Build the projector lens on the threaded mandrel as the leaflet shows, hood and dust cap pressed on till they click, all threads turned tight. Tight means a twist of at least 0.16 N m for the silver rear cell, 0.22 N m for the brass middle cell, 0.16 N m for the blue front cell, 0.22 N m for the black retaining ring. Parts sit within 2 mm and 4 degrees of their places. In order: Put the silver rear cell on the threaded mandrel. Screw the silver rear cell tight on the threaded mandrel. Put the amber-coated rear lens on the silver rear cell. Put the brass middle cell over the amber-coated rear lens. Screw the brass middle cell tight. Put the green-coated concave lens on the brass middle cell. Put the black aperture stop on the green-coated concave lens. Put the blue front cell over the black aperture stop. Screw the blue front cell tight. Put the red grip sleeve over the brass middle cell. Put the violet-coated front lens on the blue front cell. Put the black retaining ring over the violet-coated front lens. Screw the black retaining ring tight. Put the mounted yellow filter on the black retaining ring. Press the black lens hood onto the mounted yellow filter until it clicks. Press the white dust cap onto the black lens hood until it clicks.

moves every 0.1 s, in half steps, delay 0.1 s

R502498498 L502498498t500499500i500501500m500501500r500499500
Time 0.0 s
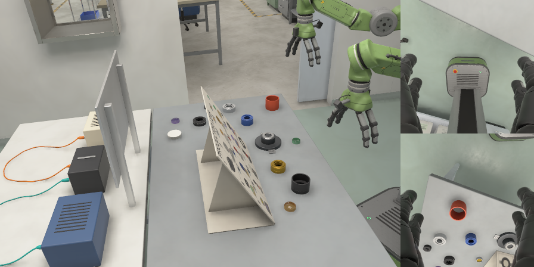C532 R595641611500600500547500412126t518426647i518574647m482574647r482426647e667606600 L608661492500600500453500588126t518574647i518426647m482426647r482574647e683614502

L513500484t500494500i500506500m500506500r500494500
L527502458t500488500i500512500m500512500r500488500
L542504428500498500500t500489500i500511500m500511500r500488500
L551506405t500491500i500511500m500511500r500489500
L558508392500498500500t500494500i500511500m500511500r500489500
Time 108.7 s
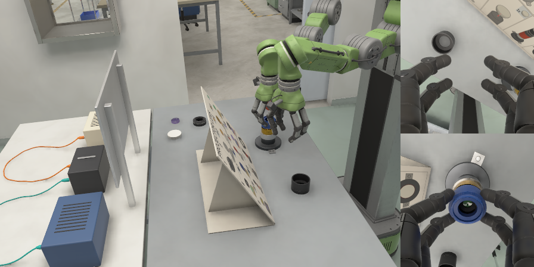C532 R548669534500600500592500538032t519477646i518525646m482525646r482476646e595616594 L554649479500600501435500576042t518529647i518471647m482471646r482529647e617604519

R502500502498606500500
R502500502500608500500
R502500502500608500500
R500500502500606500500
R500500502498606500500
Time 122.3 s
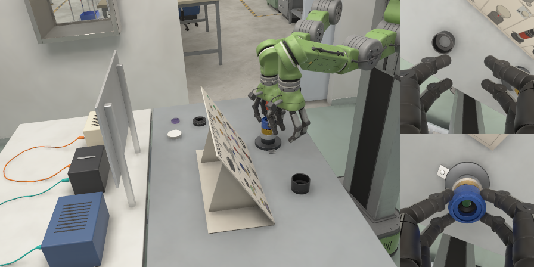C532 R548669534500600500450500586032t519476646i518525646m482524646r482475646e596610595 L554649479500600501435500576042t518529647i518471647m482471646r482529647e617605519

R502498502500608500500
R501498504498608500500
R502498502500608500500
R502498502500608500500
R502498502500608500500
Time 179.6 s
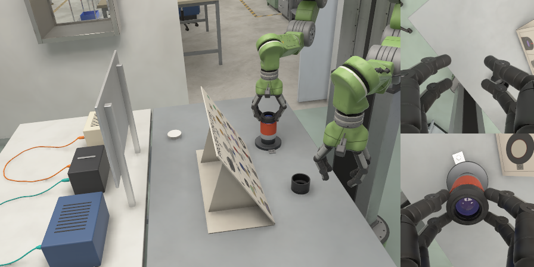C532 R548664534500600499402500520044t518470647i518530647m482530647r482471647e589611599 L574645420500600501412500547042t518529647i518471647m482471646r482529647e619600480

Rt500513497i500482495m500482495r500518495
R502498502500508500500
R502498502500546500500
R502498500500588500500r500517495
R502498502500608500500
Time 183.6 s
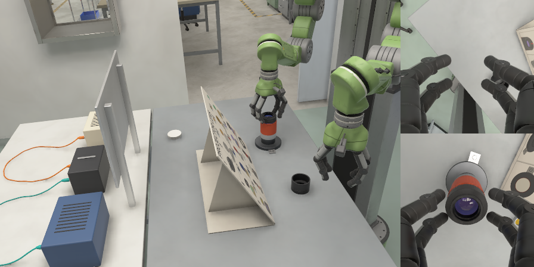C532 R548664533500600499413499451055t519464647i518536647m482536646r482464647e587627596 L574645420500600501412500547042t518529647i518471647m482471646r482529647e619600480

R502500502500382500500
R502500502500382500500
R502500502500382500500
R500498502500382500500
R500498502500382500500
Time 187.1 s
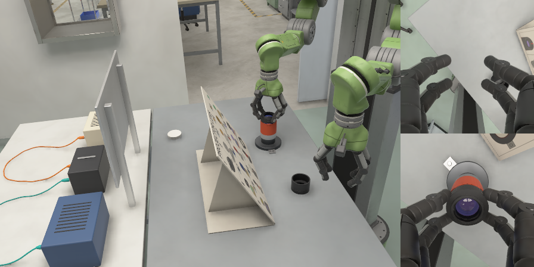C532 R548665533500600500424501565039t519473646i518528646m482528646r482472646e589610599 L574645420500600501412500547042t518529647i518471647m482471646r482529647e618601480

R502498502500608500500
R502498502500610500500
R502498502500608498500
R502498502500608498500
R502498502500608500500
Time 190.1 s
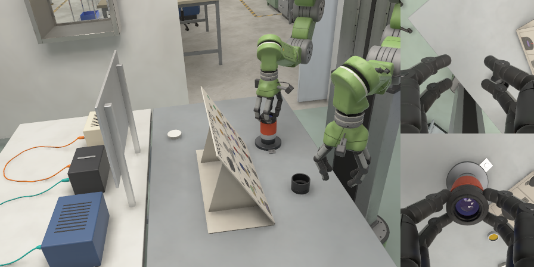C532 R548665534501600500437500422039t518472647i518528646m482528646r482472646e587628595 L574645420500600501412500547042t518529647i518471647m482471646r482529647e619601480

R500496502500514500500
R500498502500514500500
R500498502500514500500
R500498502500516500500
R500498502500516500500
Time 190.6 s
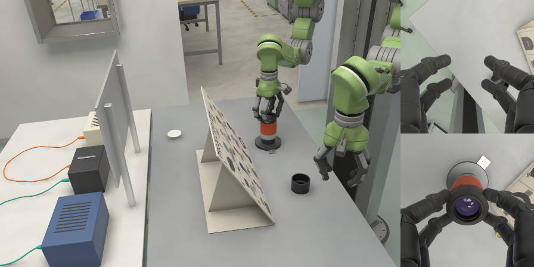C532 R548665534501600500428500431039t518472647i518528646m482528646r482472646e587628595 L574645420500600501412500547042t518529647i518471647m482471646r482529647e619601480

R500498502500516500500
R500500502500498500500
hold
hold
hold
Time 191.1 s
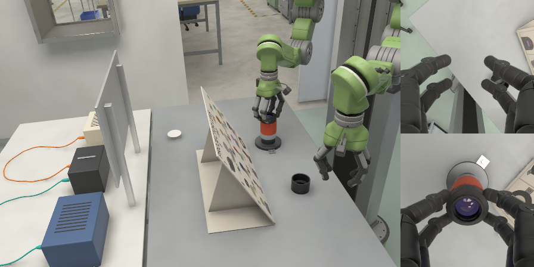C532 R548665533501600500426500433039t518472647i518528646m482528646r482472646e587629595 L574645420500600501412500547042t518529647i518471647m482471646r482529647e618601480

hold
R502498502t500509497i500488497m500487496r500513497
R502496502t500504499i500495499m500495499r500505499
Rt500499500i500501500m500501500r500499500
Rt500499500i500501500m500501500r500499500
R502492502t500498500i500502500m500502500r500499500
R502486502t500498500i500502500m500502500r500498500e500484500 Le498502500
R502474502t500495500i500505500m500505500r500496500
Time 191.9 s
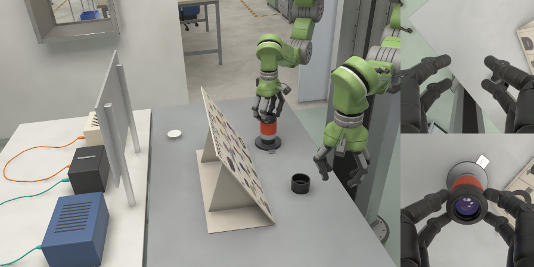C532 R548664533501600500426500433044t519470647i518530647m482530647r482469647e587628595 L574645420500600501412500547042t518529647i518471647m482471646r482529647e619601480

R493462503t500498500i500503500m500502500r500498500
R459458506500494500500i500501500
R420456510500488500500
R398462518500484500500
R392468528500482502500
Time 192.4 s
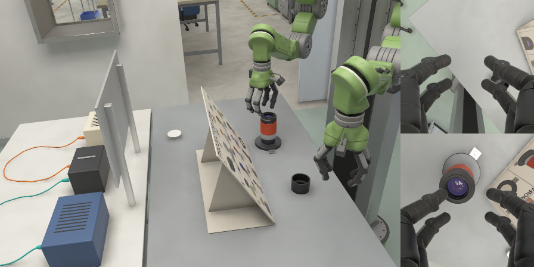C532 R540655534501600500429501430050t519467647i518533647m482533647r482467647e584620591 L574645420500600501412500547042t518529647i518471647m482471646r482529647e618601480

R396474540500484502500
R401478551500484502500
R409488565500484502500
R418504570500484502500
R435538563502484502500
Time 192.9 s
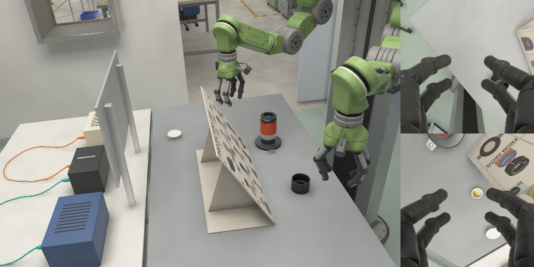C532 R513649545502600499440500420049t519467647i518533647m482533647r482467647e572612586 L574645420500600501412500547042t518529647i518471647m482471646r482529647e619601480

R451572543502482502500
R462592508501482504500
R471596477499484504500
R479584466500488502500
R487568470500490502500
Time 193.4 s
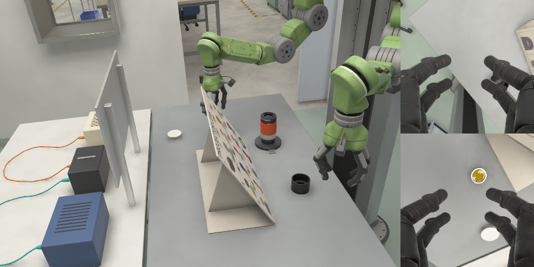C532 R499667552501600500453501412049t519467647i518533647m482533647r482467647e566622585 L574644420500600501412500547042t518529647i518471647m482471646r482529647e619601480

R493548479497492504500
R498532489497494504500
R500516498
hold
hold
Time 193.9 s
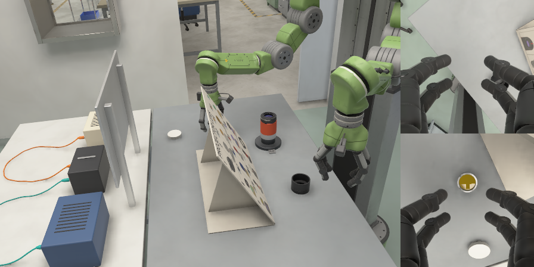C532 R497679547500600500459500409049t519467647i518533647m482533647r482467647e564626584 L574645420500600501412500547042t518529647i518471647m482471646r482529647e619601480

R502500500
hold
hold
R502522500
R504546499
R502550498500500500500
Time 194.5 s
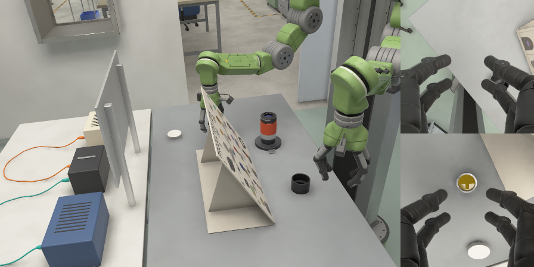C532 R497681547500600500459500409049t519467647i518533647m482533647r482467647e564626584 L574645420500600501412500547042t518529647i518471647m482471646r482529647e619601480

R500540500
R502528502
R502516502t500503500i500497500m500497500r500503500
R502508502t500509500i500492500m500492500r500509500
R502504502t500512500i500488500m500488500r500512500
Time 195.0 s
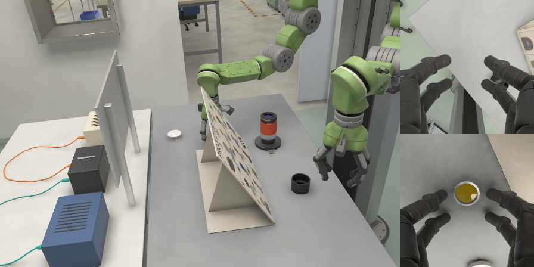C532 R497690547500600500459500409048t519468647i518532647m482532647r482467647e565629584 L574645420500600501412500547042t518529647i518471647m482471646r482529647e619601480

Rt500503499i500495499m500495499r500505499
Rt500506498i500490497m500490497r500510497
Rt500509497i500486496m500488496r500513496
Ri500488497r500511497
Rt500510497i500487497m500493498r500507498
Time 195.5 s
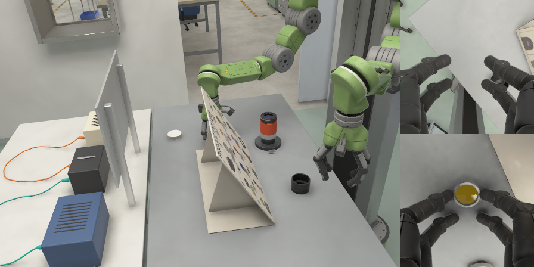C532 R497691547500600500459500409031t519476646i518523646m482518644r482482645e565629584 L574645420500600501412500547042t518529647i518471647m482471646r482529647e619601480

hold
Rm500498500
hold
R502496500
R502486500
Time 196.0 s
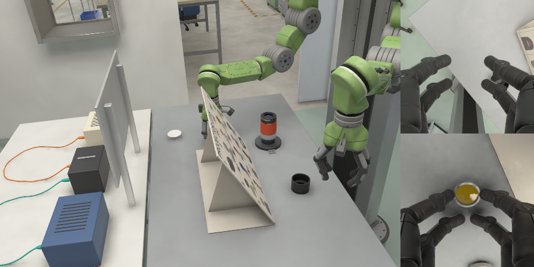C532 R497691547500600500459500409031t519477646i518523646m482511643r482489643e565629584 L574645420500600501412500547042t518529647i518471647m482471646r482529647e619601480

R501474504
R505456517500498502500
R513440532502496502500
R524414540504494503500
R537396536504492503500
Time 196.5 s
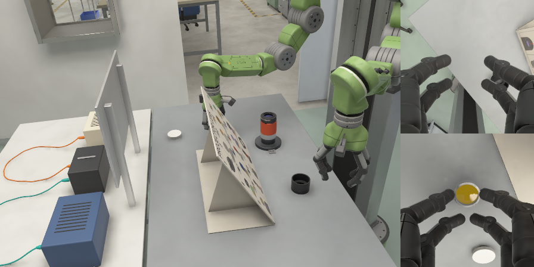C532 R499680551498600500460500408031t519477646i518523646m482511643r482489643e567628586 L574645420500600501412500547042t518529647i518471647m482471646r482529647e619601480

R556396505503492505500
R572408467503492505500
R584428440504492503500
R596448430504492503500
R608466434503494505500
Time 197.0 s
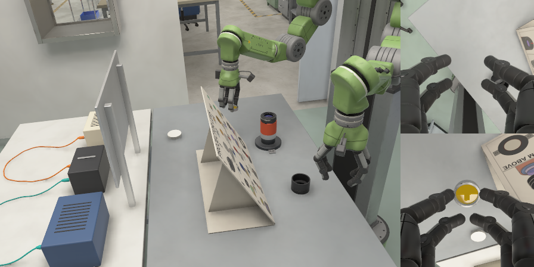C532 R516657545493600502467500406031t519477646i518523646m482511643r482489643e577621588 L574644420500600501412500547042t518529647i518471647m482471646r482529647e618601480

R612480445501494504500
R603492466502494502500
R584502483500494502500
R560508493500496500500
R537512498500498500500
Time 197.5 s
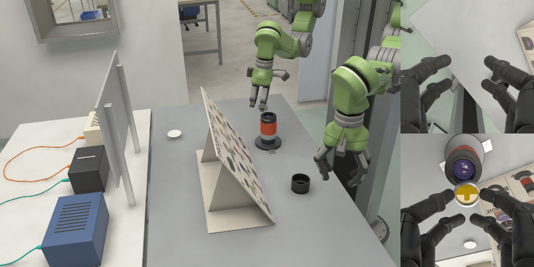C532 R541653535488599503472500404031t519477646i518523646m482511643r482489643e585620593 L574645420500600501412500547042t518529647i518471647m482471646r482529647e618601480

R518510501
hold
hold
R502498502500500498500
hold
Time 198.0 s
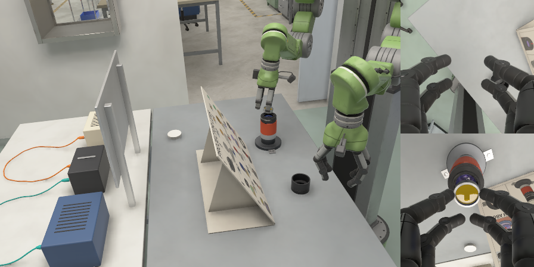C532 R544655534488599503473500404031t519477646i518523646m482511643r482489643e587621595 L574645420500600501412500547042t518529647i518471647m482471646r482529647e618601480

Re508460513
hold
hold
R499510504
R499518504
R501518504
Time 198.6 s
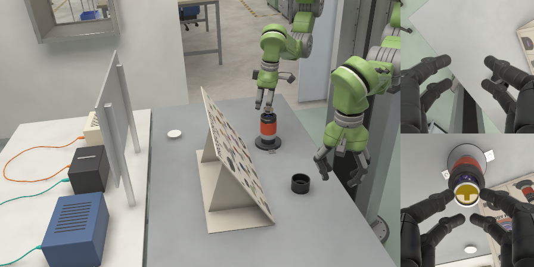C532 R544656535489599504473501404031t519477646i518523646m482511643r482489643e587622595 L574645420500600501412500547042t518529647i518471647m482471646r482529647e618601480

R502514502e503504505
R502510502e503498505
R502508502e503498505
R504506503e501496504 Le498502500
R506504501t500507498i500490497e501498504
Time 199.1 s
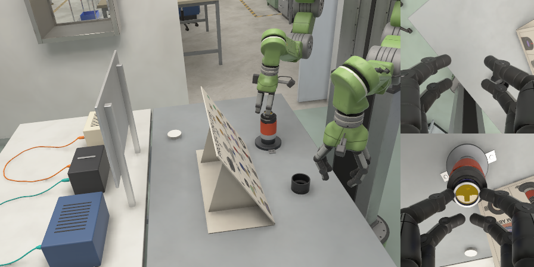C532 R544660535489599504473500404031t519477646i518523646m482511643r482489643e587623596 L574645420500600501412500547042t518529647i518471647m482471646r482529647e619601480

Rt500502500i500496499e502502502
R504504503t500499500i500501500m500501500r500499500
Rt500499500i500501500m500502500r500498500
Rt500498500i500502500m500503500r500497500
R502502502t500497500i500502500m500503500r500497500
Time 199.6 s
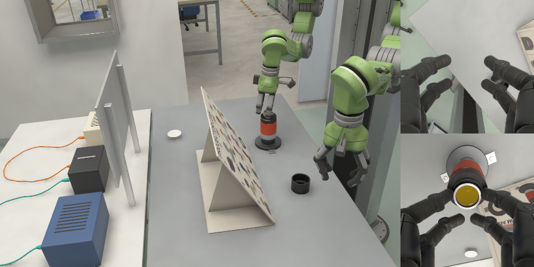C532 R545660535489599503473500404034t519475646i518525646m482512643r482488643e588623596 L574645420500600501412500547042t518529647i518471647m482471646r482529647e618601480

Rt500494500i500506500m500508501r500491501
Rt500492500i500509501m500515503r500485503
Rt500495500i500510501m500515503r500485503
Rt500499500i500510501m500511502
Rm500506501r500494501
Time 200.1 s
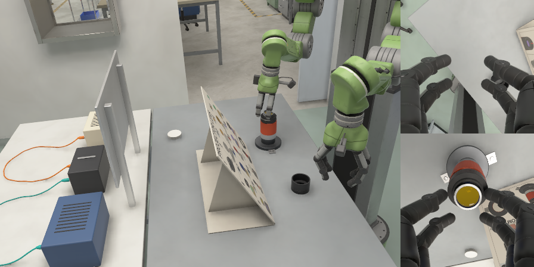C532 R545660535489599503473500404049t519467646i518532646m482527646r482473645e588623596 L574645420500600501412500547042t518529647i518471647m482471646r482529647e618601480

R500498500500494500500i500499500r500497501
R499496496500470500500i500496500m500502501
R495494493500446500500
R497494493500432502500
R501496492500430502500
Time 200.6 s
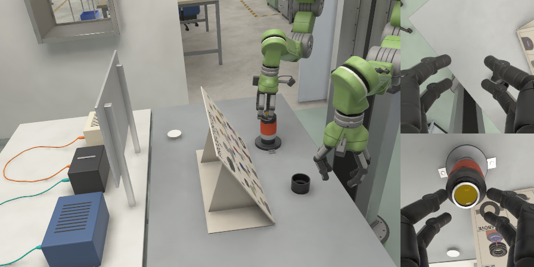C532 R544660533488599501499501400049t519468646i518533647m482531647r482469647e588622596 L574645420500600501412500547042t518529647i518471647m482471646r482529647e618601480

R503498492500430500500
R503498492500430500500
R505500495500430500500
R507500495500430500500
R507500495500430500500
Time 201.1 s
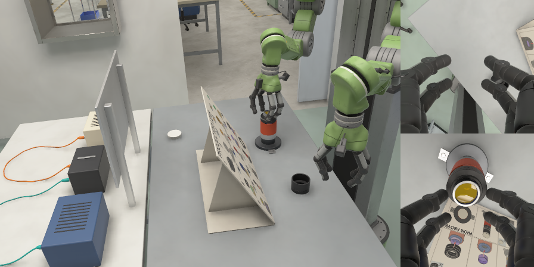C532 R545660531490599494560501420048t519468646i518532647m482532647r482469647e589621598 L574645420500600501412500547042t518529647i518471647m482471646r482529647e618601480

R509498495500434500500
R511498496498458500500
R511500496
R509500497
R509498497
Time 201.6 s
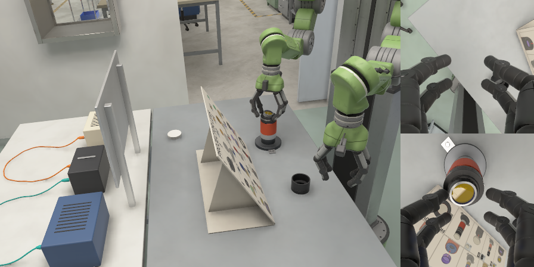C532 R547660529493599490586500449048t519468646i518532647m482532647r482469647e589620599 L574645420500600501412500547042t518529647i518471647m482471646r482529647e618601480

hold
R502498502500500500500
R495500505
R491500509
hold
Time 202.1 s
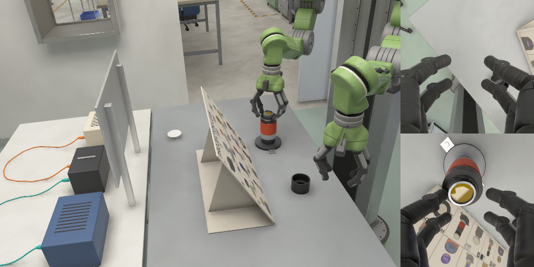C532 R547660529493599490586500449048t519468646i518532647m482532647r482469647e589620599 L574645420500600501412500547042t518529647i518471647m482471646r482529647e618601480

hold
hold
R499498504
hold
R504498503
R508498499
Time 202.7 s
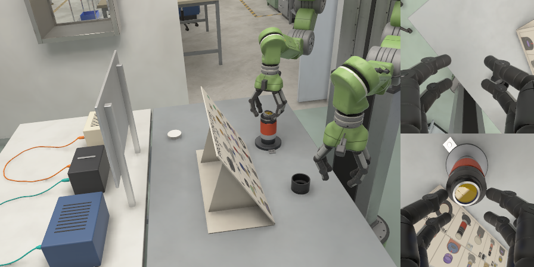C532 R546660530493599490586500449048t519468646i518532647m482532647r482469647e589620599 L574645420500600501412500547042t518529647i518471647m482471646r482529647e618601480

R509500497
R509500497
hold
hold
R495498505
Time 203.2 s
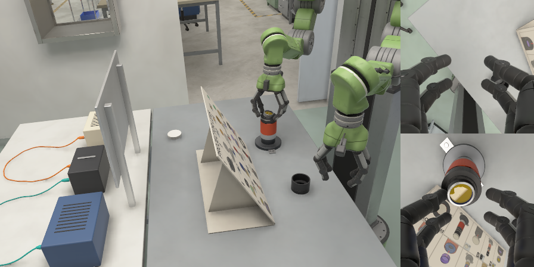C532 R548660529493599490586501449049t519468646i518532647m482532647r482469647e589620599 L574645420500600501412500547042t518529647i518471647m482471646r482529647e618601480

R491498509
R493500507
hold
hold
hold
R497498506500530500500
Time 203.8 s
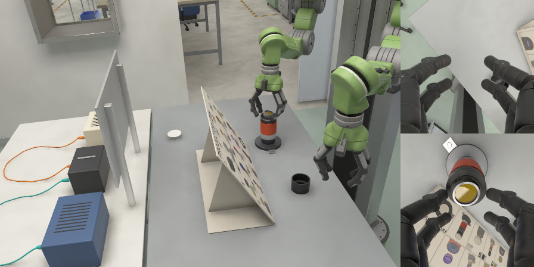C532 R546660530493599490586500449048t519468646i518532647m482532647r482469647e589620599 L574645420500600501412500547042t518529647i518471647m482471646r482529647e618601480

R494498509500560500500
R494498509500572500500
R496500510500572500500
R496500512500572500500
R496498512500572500500
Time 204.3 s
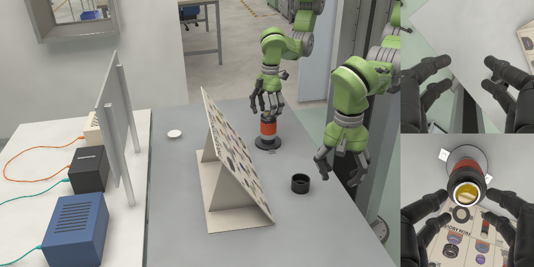C532 R545660531490599494552500415048t519468646i518532647m482532647r482469647e589622598 L574645420500600501412500547042t518529647i518471647m482471646r482529647e618601480

R498498512500572500500
R500498510500572500500
R502500512500572500500
R502500511500568500500
R501500508500542500500
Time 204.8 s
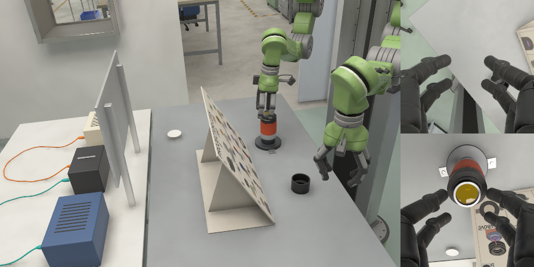C532 R544659534488599502488500401048t519468646i518532647m482532647r482469647e588623596 L574645420500600501412500547042t518529647i518471647m482471646r482529647e618601480

R501500504502516500500
hold
Re503486505
hold
hold
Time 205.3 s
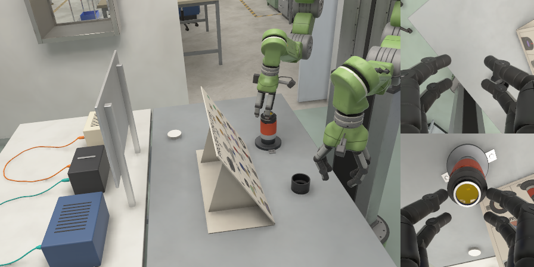C532 R544660535489599505469501405048t519468646i518532647m482532647r482469647e587623595 L574645420500600501412500547042t518529647i518471647m482471646r482529647e618601480

hold
Rt500502500i500497500m500497500r500503500
R500500500t500508500i500491500m500491500r500508500
Rt500506500i500495500m500495500r500504500
Rt500504499i500493498m500493498r500506498
Rt500501500i500498500m500498500r500502500
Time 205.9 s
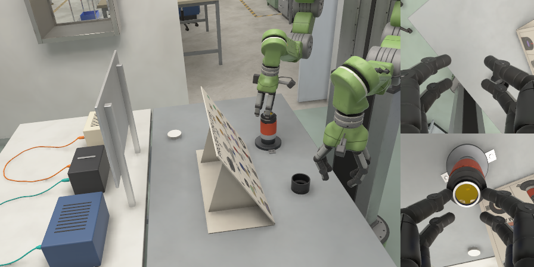C532 R544660535489599505469501405036t519474646i518526647m482526647r482474647e587623595 L574645420500600501412500547042t518529647i518471647m482471646r482529647e618601480

R502498502t500504500i500495500m500495500r500504500
Rt500499501i500501501r500503501
Rt499500500i500499500m500499500r500500501
Rt500504499i500494498m500496499r500504499
Rt500509498i500487497m500490497r500510497
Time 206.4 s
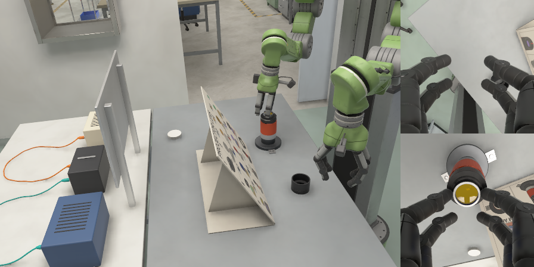C532 R544659535489599505469501405034t518474647i518525647m482521646r482477647e587623595 L574645420500600501412500547042t518529647i518471647m482471646r482529647e618601480

Rt500511497i500485496m500487496r500513496
Rm500491497
Rt500511497i500485496m500494498r500506498
hold
Rm500499500
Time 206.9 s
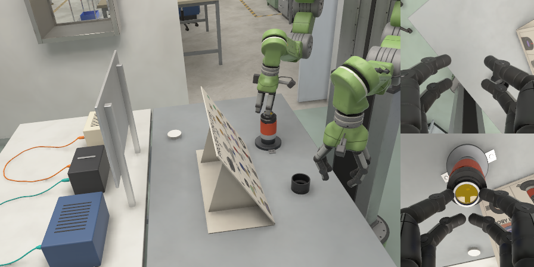C532 R544660535489599505469501405030t518476646i518523647m482508642r482490643e587623595 L574645420500600501412500547042t518529647i518471647m482471646r482529647e618601480

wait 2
R502498502
R502496502
R502496502
R504496501
R504498501e503484507
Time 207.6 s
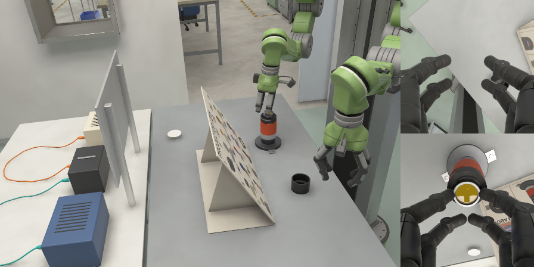C532 R544659535489599505469501405030t518477647i518523647m482508643r482491642e587622595 L574645420500600501412500547042t518529647i518471647m482471646r482529647e618601480

Re503486507
R502502502
hold
R502502502
hold
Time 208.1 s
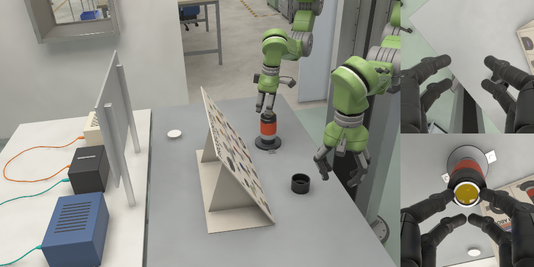C532 R545659535489599505469501405030t518477647i518523647m482508643r482491642e587621596 L574645420500600501412500547042t518529647i518471647m482471646r482529647e618601480

R500502502
R500504502
hold
hold
Rt500508498i500488497
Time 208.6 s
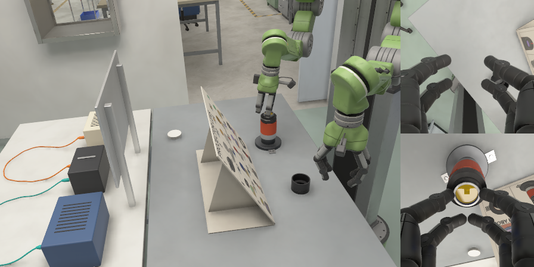C532 R545660535489599505469501405030t518477647i518523647m482508643r482491642e587621596 L574645420500600501412500547042t518529647i518471647m482471646r482529647e618601480

Rt500503499i500496499
R502500502t500499500i500501500r500499500
Rt500499500m500502500r500498500
Rt500498500i500502500m500503500r500497500
Rt500498500i500502500m500504500r500497500
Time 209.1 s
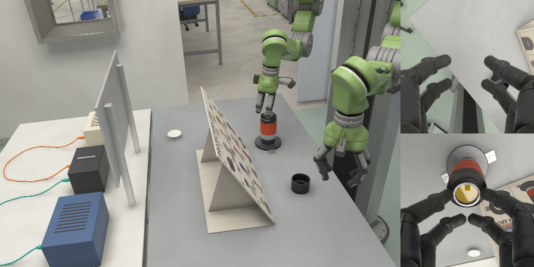C532 R545660535489599505469501405034t518475647i518525647m482509643r482490642e587621596 L574645420500600501412500547042t518529647i518471647m482471646r482529647e618601480

Rt500495500i500506500m500509502r500491502
Rt500493500i500508500m500518503r500484503
Rt500495500i500505500m500517503r500483503
Rt500498500m500513502
Rm500507501r500493501
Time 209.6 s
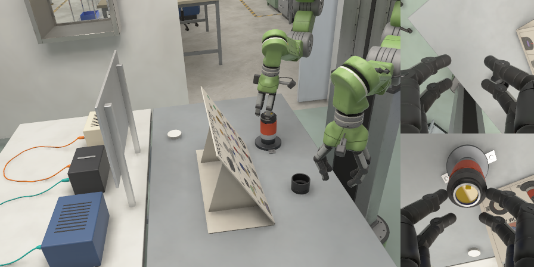C532 R545660535489599505469501405048t518468647i518532647m482526646r482474645e587621596 L574645420500600501412500547042t518529647i518471647m482471646r482529647e618601480

Rr500496501
hold
hold
Rm500501500
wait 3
R502494502
R502486502
R502480502
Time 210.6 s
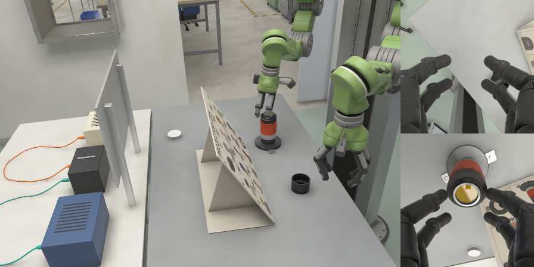C532 R545660535489599505469501405048t518468647i518532647m482531646r482469646e587621596 L574645420500600501412500547042t518529647i518471647m482471646r482529647e618601480

R503474494498498500500t500498499i500503499m500503500r500497500
R511468459498494498500t500495499i500505499m500506500r500494500
R521464420501490496500t500495500i500505500
R527480395499488494500
R528504385499486494500
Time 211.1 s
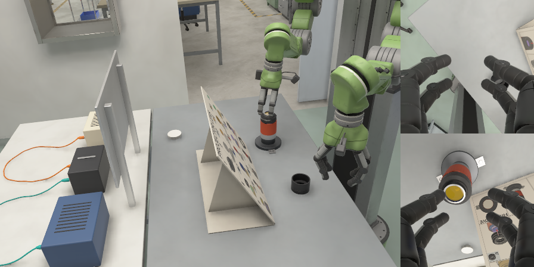C532 R547652526490599504473501404056t518463646i518536646m482536646r482464646e584616589 L574644421500600501412500547042t518529647i518471647m482471646r482529647e618601480

R531524383497486495500
R532532386497486495500
R531540392495486493500
R531544394495486493500
R531550394495486495500
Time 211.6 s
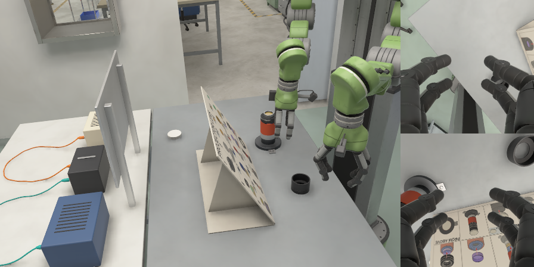C532 R555659495495600504485503401059t518462647i518537647m482537646r482463646e579618565 L574645420500600501412500547042t518529647i518471647m482471646r482529647e619601480

R530550397493488495500
R526546413493490495500
R523536433493490495500
R515526456
R510518473494496499500
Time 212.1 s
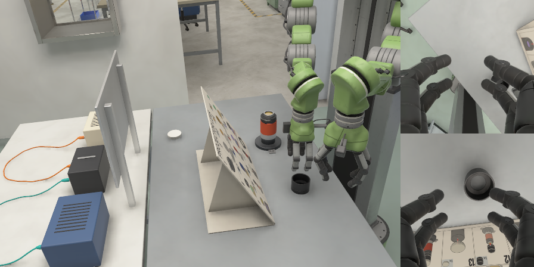C532 R562671470499600502496502400059t518462647i518537647m482537646r482463646e578616545 L574645420500600501412500547042t518529647i518471647m482471646r482529647e619601480

R506510489496498499500
hold
hold
hold
hold
